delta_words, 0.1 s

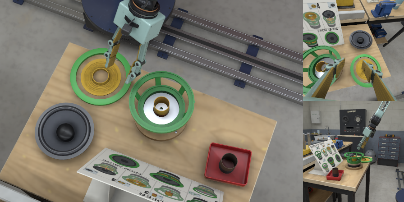R -104 1471 665, -31 87 -38, -76 2 66, 73. Camera 1661, 0 94 35, 100 0 0

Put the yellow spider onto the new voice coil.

R left 43 down 23 away 27 tipaway 1 cw 3
